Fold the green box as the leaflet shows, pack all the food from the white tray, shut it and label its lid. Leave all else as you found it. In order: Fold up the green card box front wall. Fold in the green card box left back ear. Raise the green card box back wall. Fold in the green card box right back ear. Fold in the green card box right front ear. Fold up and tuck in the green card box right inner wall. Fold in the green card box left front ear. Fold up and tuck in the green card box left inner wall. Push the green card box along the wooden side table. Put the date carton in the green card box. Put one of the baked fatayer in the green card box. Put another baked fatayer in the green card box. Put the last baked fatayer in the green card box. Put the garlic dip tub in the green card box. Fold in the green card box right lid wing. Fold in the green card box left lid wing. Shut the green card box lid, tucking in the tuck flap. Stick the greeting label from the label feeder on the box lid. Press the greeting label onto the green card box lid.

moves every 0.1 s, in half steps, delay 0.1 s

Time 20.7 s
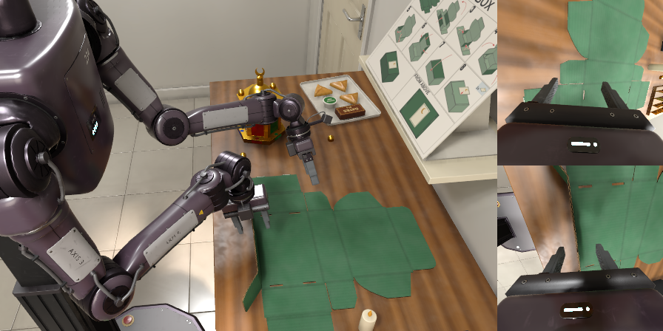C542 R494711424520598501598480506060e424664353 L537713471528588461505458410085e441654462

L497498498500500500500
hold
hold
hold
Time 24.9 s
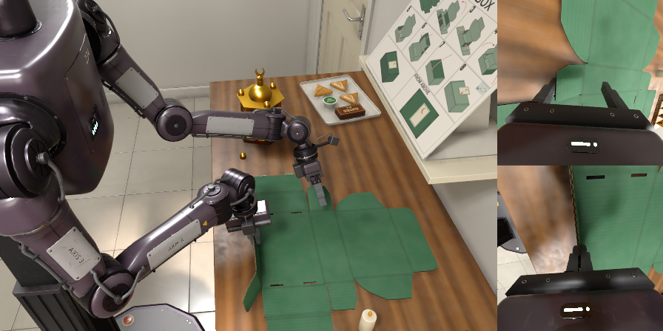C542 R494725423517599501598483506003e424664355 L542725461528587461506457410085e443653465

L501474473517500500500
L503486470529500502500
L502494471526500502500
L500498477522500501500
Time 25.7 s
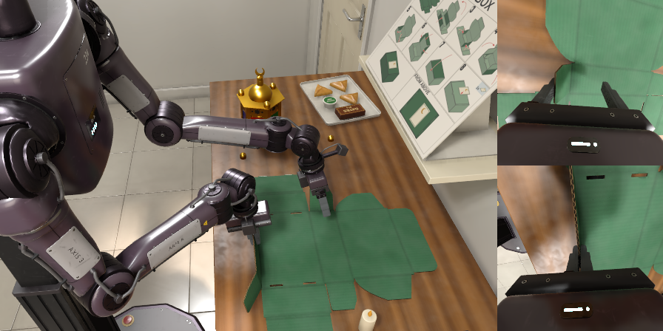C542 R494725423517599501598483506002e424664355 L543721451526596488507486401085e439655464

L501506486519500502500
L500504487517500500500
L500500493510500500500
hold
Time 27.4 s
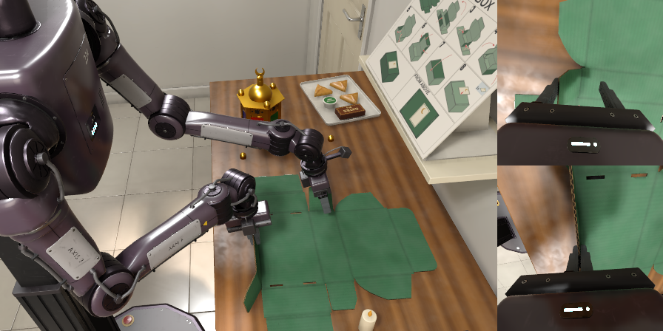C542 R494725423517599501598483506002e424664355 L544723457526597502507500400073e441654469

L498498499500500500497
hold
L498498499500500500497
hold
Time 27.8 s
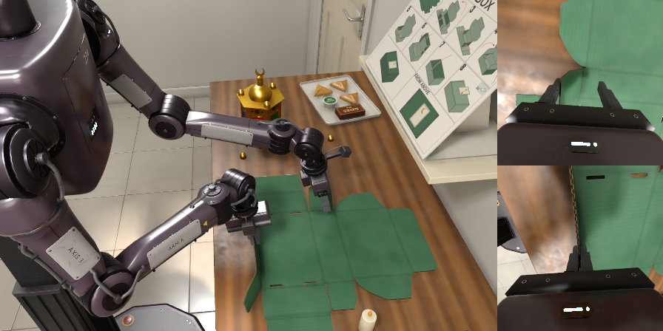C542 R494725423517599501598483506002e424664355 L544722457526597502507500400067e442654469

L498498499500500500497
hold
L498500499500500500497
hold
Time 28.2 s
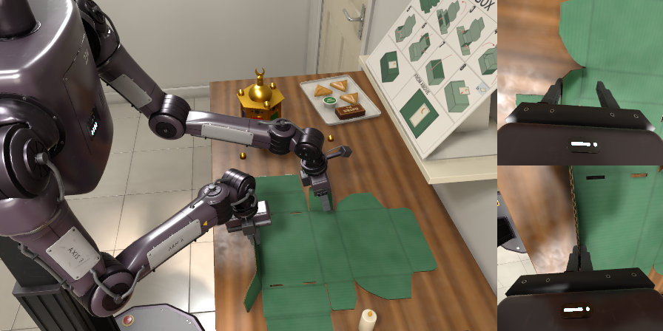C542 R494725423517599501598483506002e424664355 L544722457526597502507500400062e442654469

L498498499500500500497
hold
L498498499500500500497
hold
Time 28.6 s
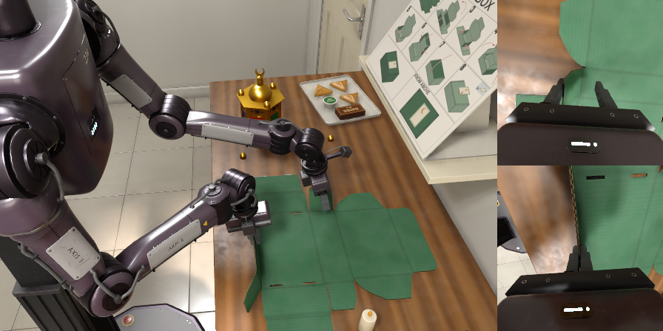C542 R494725423517599501598483506002e424664355 L544723457526597502507500400056e442654469

L497498500500500500497
hold
L498498499500500500497
hold
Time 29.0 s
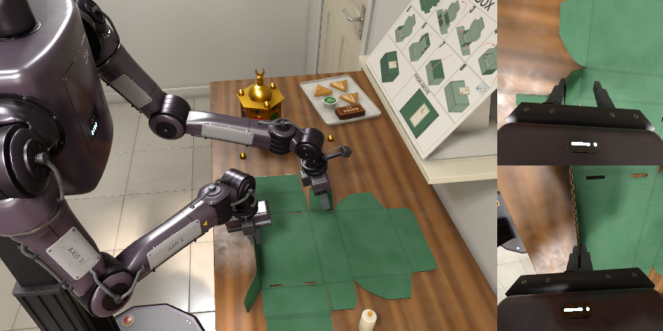C542 R494725423517599501598483506002e424664355 L544722457525597502507500400050e442654469

L498498499501500498497
hold
L497500500500500500497
hold
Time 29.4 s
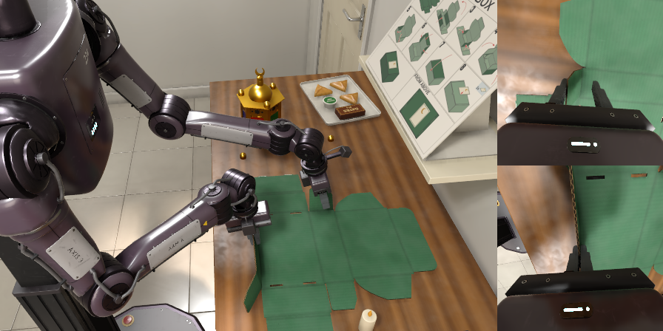C542 R494725423517599501598483506002e424664355 L544722457526597502507500400044e442654469

L498498499500500500497
hold
L498498499500500500497
hold
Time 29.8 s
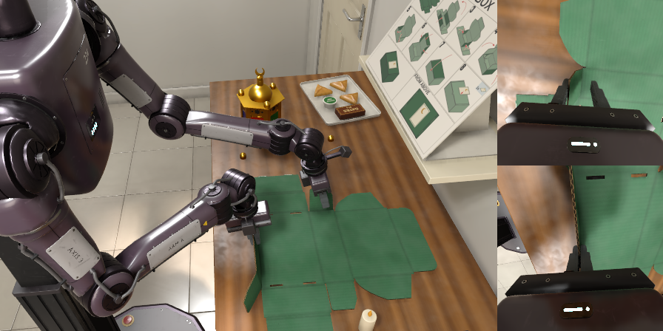C542 R494725423517599501598483506002e424664355 L544723457526597502507500400038e442654469

L498498499500500500497
hold
L498498499500500500497
hold
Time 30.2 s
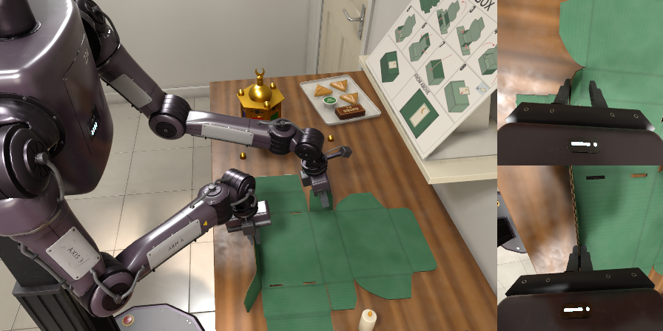C542 R494725423517599502598483506002e424664355 L544722457526597502507500400032e442654469

L498498499498500499497
hold
L497500500500500500497
hold
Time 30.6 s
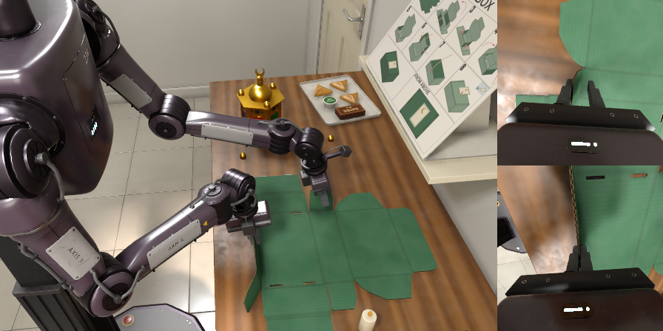C542 R494725423517599502598483506002e424664355 L544722457526597501507499400026e442654469

L498498499500500500497
L498498499
L498498499500500500497
hold
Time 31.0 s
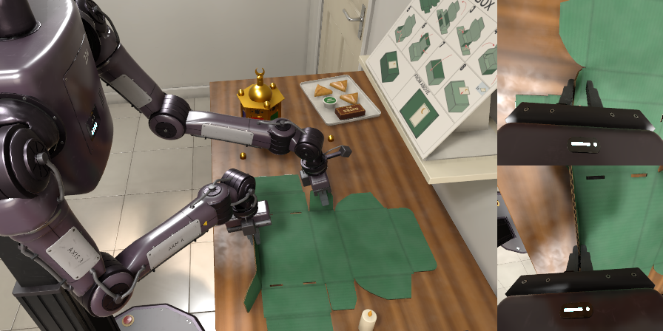C542 R494725423517599502598483506002e424664355 L544723457526597501507499400020e442654469

L497498498501500498497
hold
R497504498 L497500500500500500497
hold
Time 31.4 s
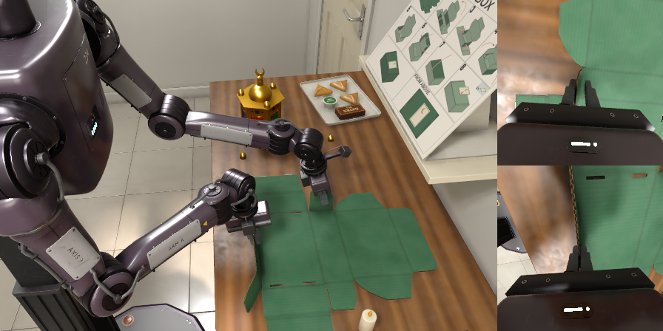C542 R494725423517599502598483506002e424664355 L544722457526596501507500400015e441654469

L498498499500500500497
hold
L498498499500500500497
hold
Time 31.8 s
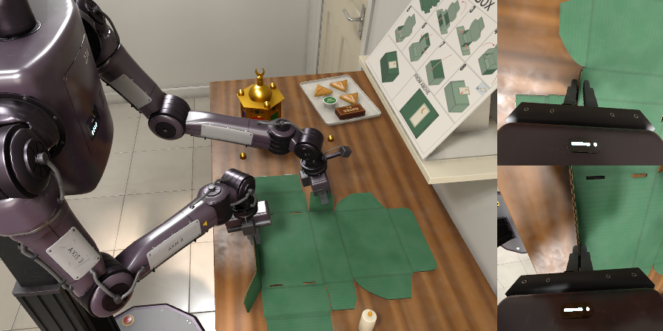C542 R494725423517599502598483506002e424664355 L544722457526597501507500400007e441654469

L498498499500500500497
hold
L499498502
L497498500
L487490500502498494500
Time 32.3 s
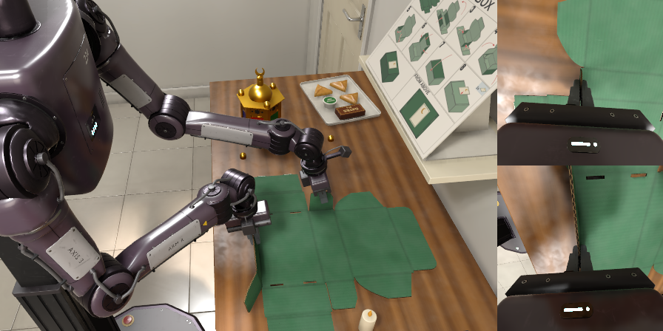C542 R494725423517599502598483507002e424664355 L544723457526597501506499400003e441654469

L473484499502498487500
L461484498503500482500
L454488495500502483500
L450494493501502486500
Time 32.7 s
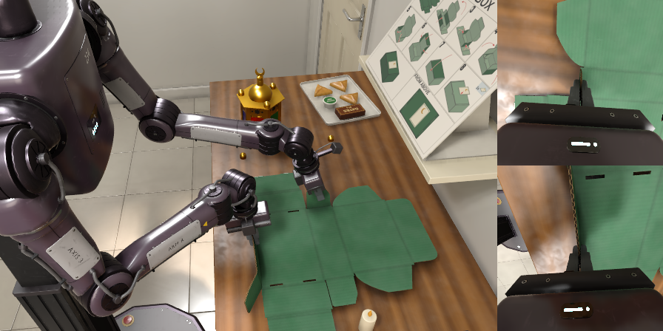C542 R493725423515599502599485508003e423664356 L541719457535593503508500400003e432658472

L447502490502502487500
L446510489502502491500
L443518489
L446524489499504504500
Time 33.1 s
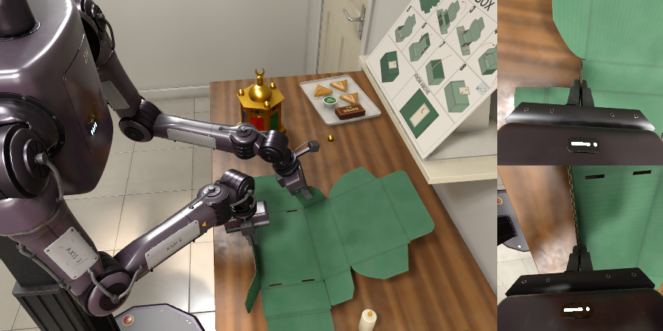C542 R493725423515599502599485508003e423664356 L532718457548588504509500400003e418662478

L447530490
L450534490
L453540489
L464550491
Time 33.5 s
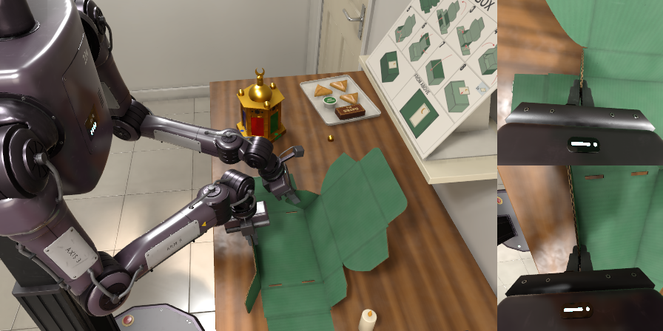C542 R493725423515599502599485509003e423664356 L524722456550587504508499400003e411663480

L478558493
L486560495
L492556497500502507500
L495540496
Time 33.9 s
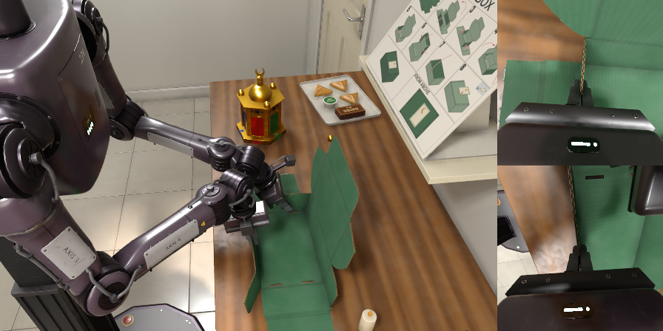C542 R493725423516599502598484507003e424664356 L519729456550587504508500400003e409663481

hold
hold
R502498497 L497508498
R501494498 L497494500
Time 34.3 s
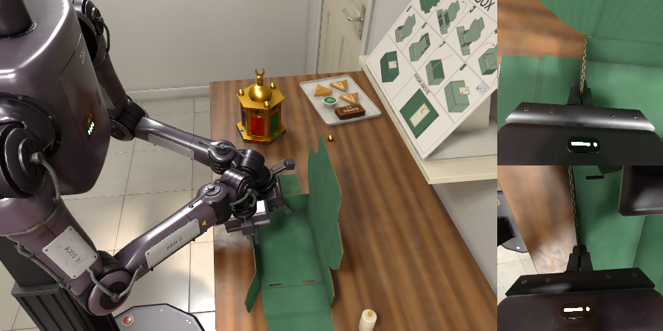C542 R493725423516599502598484507003e424664356 L519731455550587504507500400003e409663481

R502492507 L496492509
R498492519 L493494520
R494494541 L489498542
R492494560 L488498559
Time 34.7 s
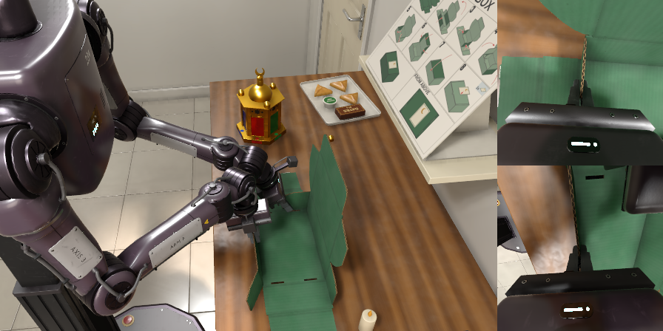C542 R494724425516599501598484508002e425664356 L520730458547588503507500400003e408663481

R495496566 L490500566e491496518
R498498562 L492504560
R499502542 L494516541
R500506520 L496528519
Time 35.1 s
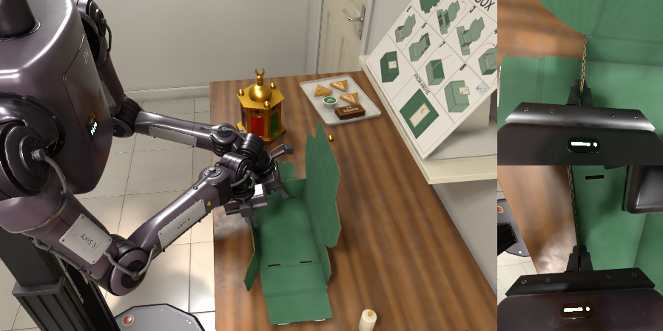C542 R493724439516599501598484508002e430661365 L518730471547588503507499400003e405663484

R498506506 L494524505
L493524502
hold
hold
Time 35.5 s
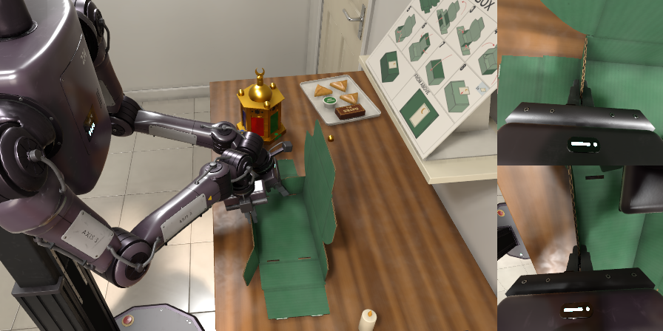C542 R493725441516599502598483507002e431660368 L518731474548588503507500400003e405662485

R499504502500500497527
hold
hold
hold
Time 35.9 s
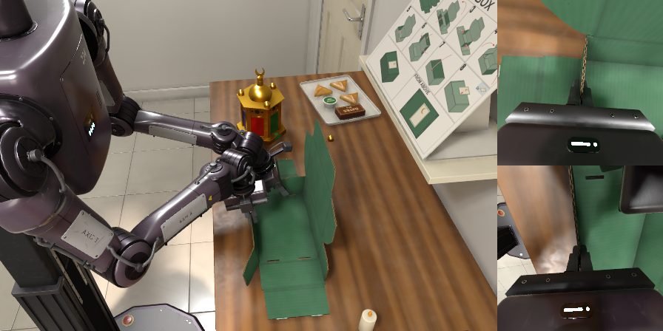C542 R493725441516599502598484507003e431660368 L518731474548587503507500400003e405662485

hold
hold
hold
hold
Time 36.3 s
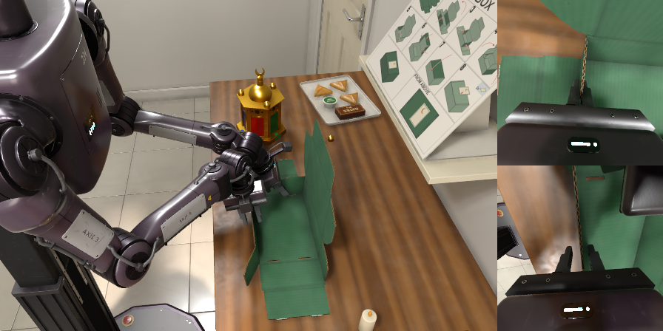C542 R492725442517598501598483507029e431661368 L518731474549587503506500400003e405662485

R510486497
R528458496501500496500
R547440488500500490500
R559436472500500487500
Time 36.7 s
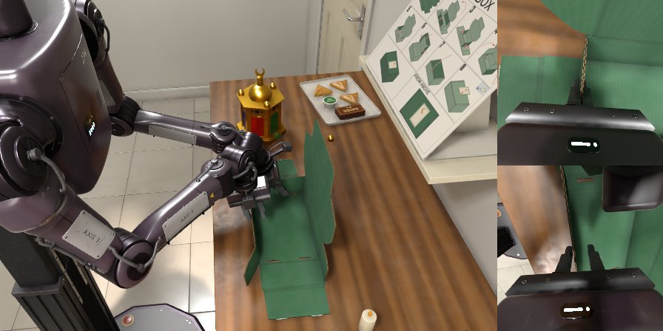C542 R497719441520598502598480507030e432660367 L518731474549587503507499400003e405662485

R562444452501500486540
R553460430502500487540
R541480416501500488540
R537496408500500487540
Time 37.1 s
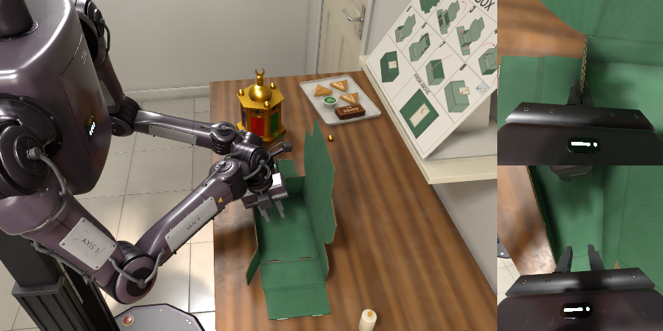C542 R509708428530595503595470507029e435660359 L518731474549587503507500400003e405662485

R537504405500500487540
R537506405501500486536
R540508410501502488500
R548514421500500490500
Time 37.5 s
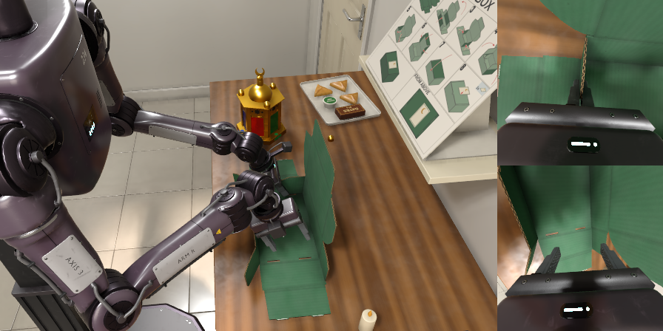C542 R517709407539592503592461506085e430662345 L518731474549587503507500400003e405662485

R558528446499500492500
R567548481e531494519
R557562508
R530570517
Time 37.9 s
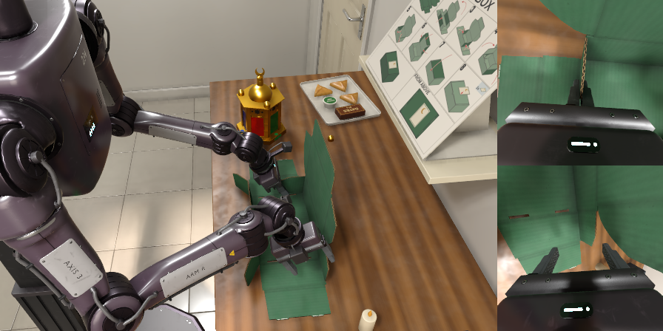C542 R530717398543590503590457506085e432661343 L518731474549587503507500400003e405662485

R496554515500500500460
R470522507500500503500
R454500508
R447496517499500504500
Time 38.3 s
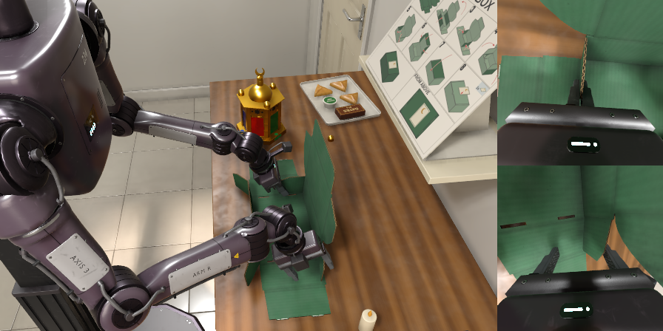C542 R529726400542591503590458506076e435660346 L518731474549587503507500400003e405662485

R447500530
R457498547500500500500
R469500554501500496500
R481500558500500493500
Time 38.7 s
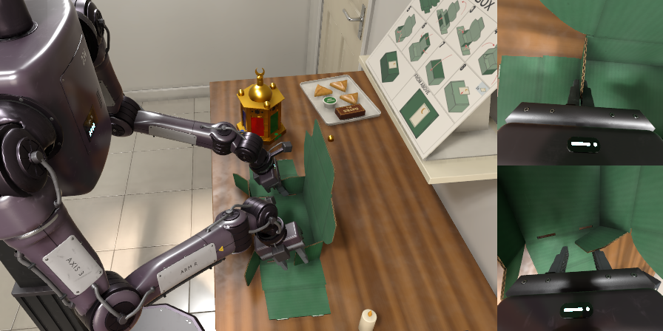C542 R518725407542591503591458506045e431661344 L518731474549587503507500400003e405662485

R494502561500500493500
R511502561502500491500
R522504554502500491500
R529502545500498493500
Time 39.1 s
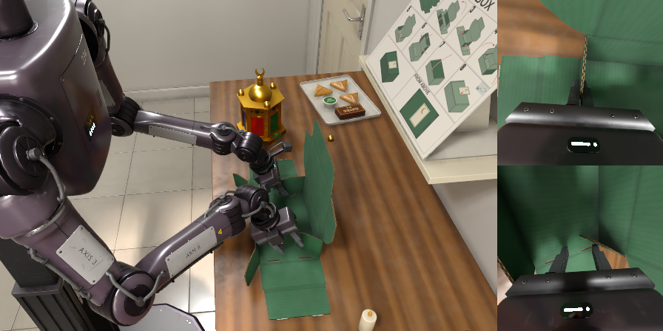C542 R519726420547588503588453505045e436660349 L518731474549587503507500400003e405662485

R524500531
R512500514
hold
hold
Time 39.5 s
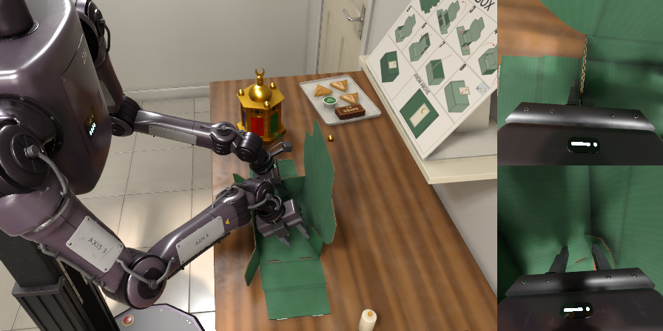C542 R523726425549587504587451506045e440659355 L518731474549587503507500400003e405662485

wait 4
R500502503
hold
hold
hold
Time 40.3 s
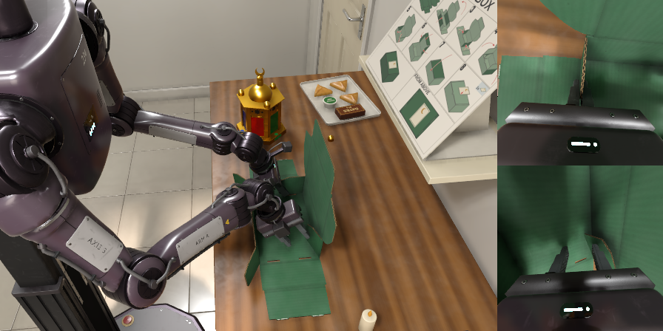C542 R523727425549587504587451506045e440659355 L518731474549587503507500400003e405662485

R482468494499500504500
R461440485499500512515
R446432472499500514500
R436436462498500516500
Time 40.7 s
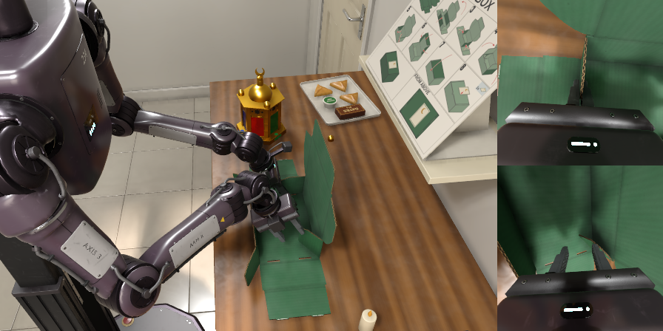C542 R517718423545589504589455506045e438660352 L518731474549587503507500400003e405662485

R424456455498500516500
R415480453498500516500
R408494453497502518500
R407498454497502518500
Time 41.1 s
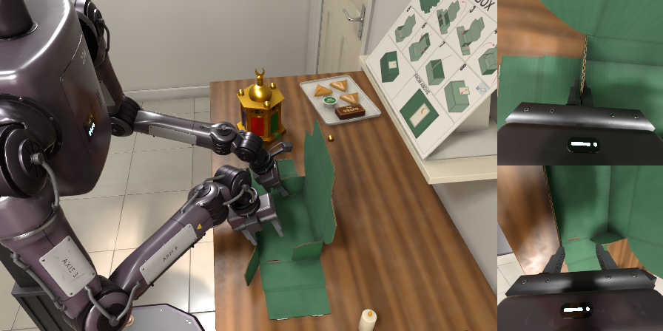C542 R500710414534594503594466507060e426663343 L518731474549587503507500400003e405662485

R407500454498500516500
R408504453498500516500
R414514458498500516500
R428530466499500514500
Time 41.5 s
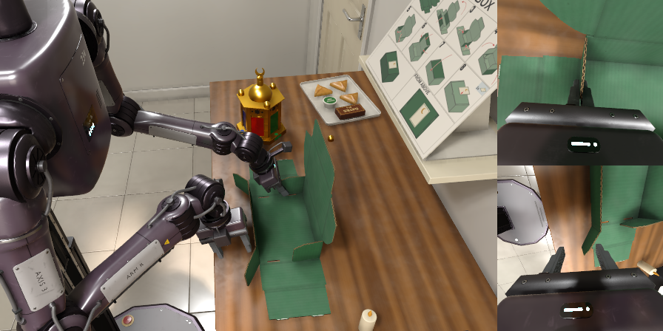C542 R479710403522597502597478507060e411663335 L518731474549587503507500400003e405662485

R458558483498500509500
R491574496
R526550495
R552516491
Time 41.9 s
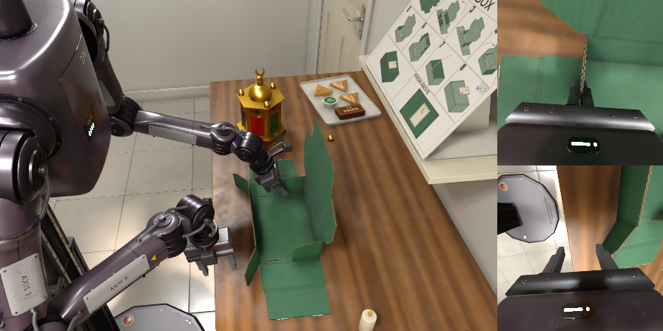C542 R473723400517599501598483507060e403661332 L518731474549587503507500400003e405663485

R561500496
R563498503
R562498512
R557498521
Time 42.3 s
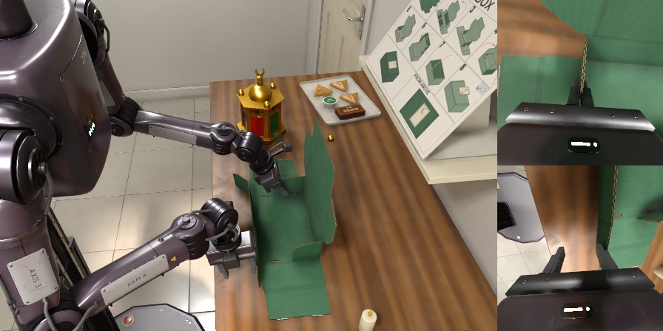C542 R486724399517599501598483507060e406664340 L518731474549587503507500400003e405662485

R551500531
R544500541
R531498551
R518498559
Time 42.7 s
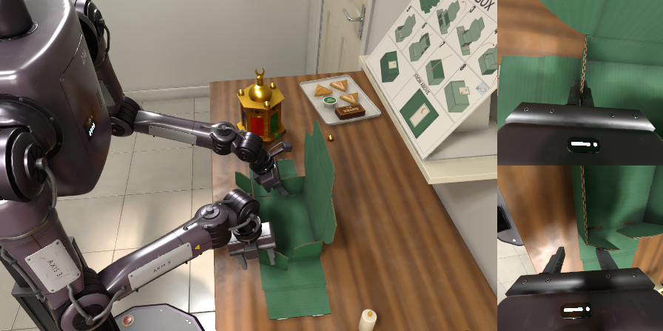C542 R497724406517599501598483507060e416665349 L518731474549587503507499400003e405662485

R504498564
R496498565501500498474
R491496556500500500500
R486496542
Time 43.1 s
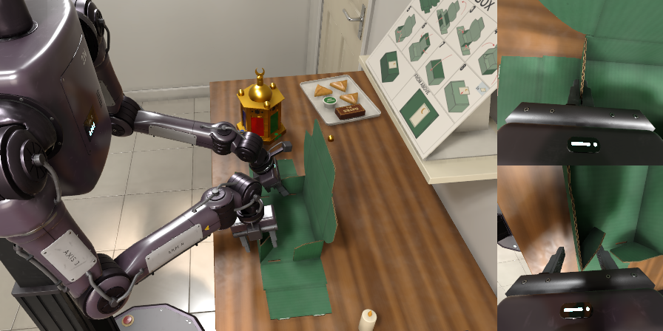C542 R498723420517598501598483506060e424664355 L518731474549587503507500400003e405662485

R489496524
hold
hold
R500500500500500500490
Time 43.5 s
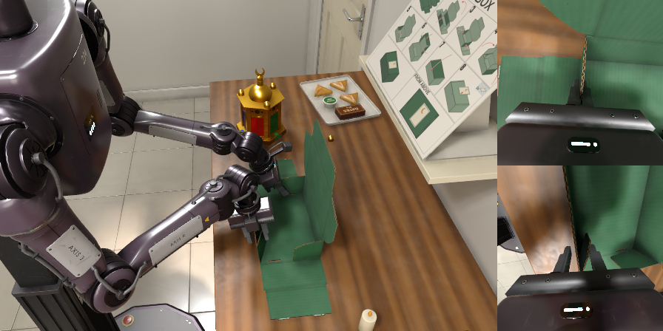C542 R496723424517599501598483507034e425663357 L518731474549587503507500400003e405662485

R500500500
hold
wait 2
R500494500
R503464500
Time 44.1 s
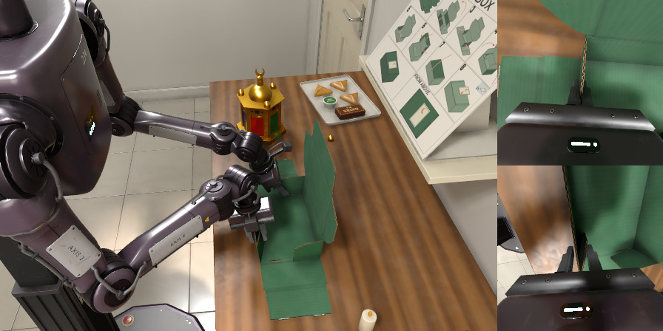C542 R496722424517599501598483506024e425663357 L518731474549587503507500400003e405662485

R506436499
R504452501
hold
hold
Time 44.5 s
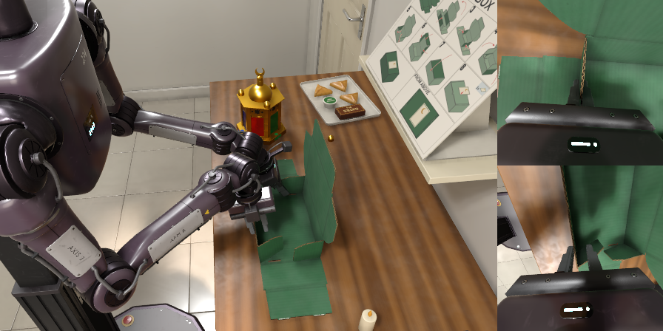C542 R497713424517599501598483507024e426663357 L518731474549587503507500400003e405662485

R500500500
Re510498500
hold
Re515496504
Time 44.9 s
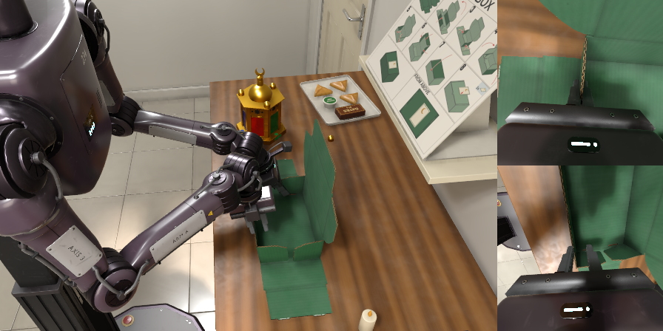C542 R497713424517598501598483507024e427663357 L518731474549587503507500400003e405662485

Re517496508
Re517496508
Re517494508
R508492496504506501476
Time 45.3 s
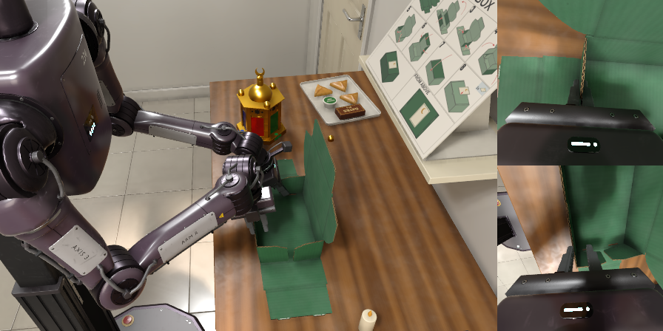C542 R497713424517598501598483506024e430662358 L518731474549587503507500400003e405663485

R521480486508518499500
R533478477512528497500
R536486472515530496500e500502487
R536494472515532496500
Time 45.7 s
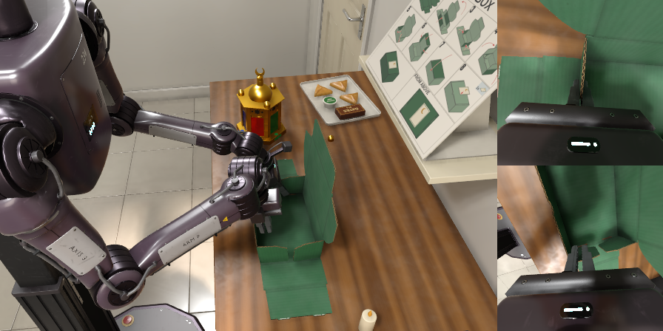C542 R502710420519598506598481490000e430662358 L518731474549587503507500400003e405662485

R535494474516532495500
R529498475516532495500
R526500472515532496500
R524500468515532496500
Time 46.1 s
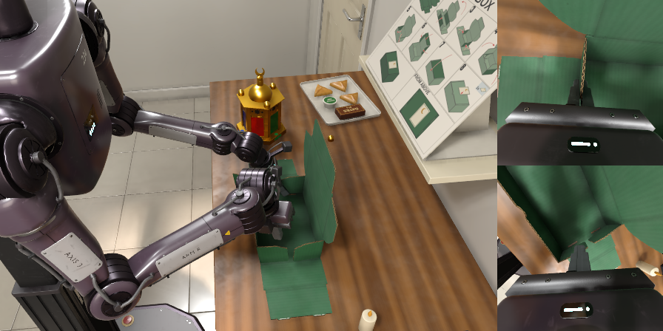C542 R509709414525596512591481464000e429663354 L518731474549587503507500400003e405662485

R521502466515532496500
R518502466514530495500
R518502466514530495500
R517504465516532495500
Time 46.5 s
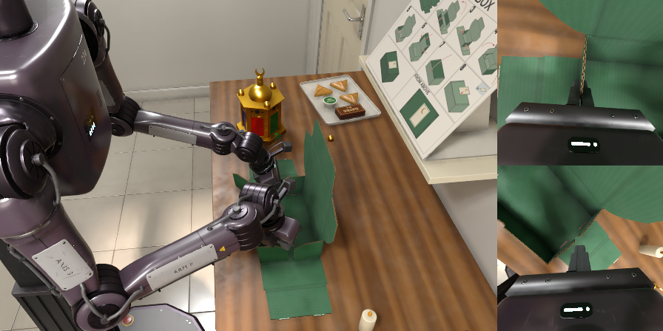C542 R514709406531594516579484441000e425663349 L518731474549587503507500400003e405662485

R517504465516532495500
R515504466515532496500
R515504466515532496500
R515504466515532496500
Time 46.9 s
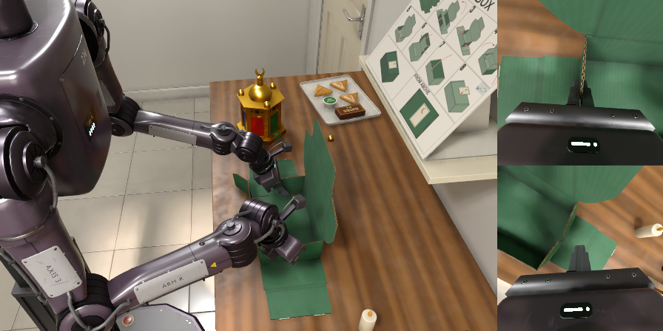C542 R518710398538590519562491422000e420664344 L518731474549587503507500400003e405662485

R517504465514532495500
R515504464514532495500
R517504465516532495500
R517504465516530495500
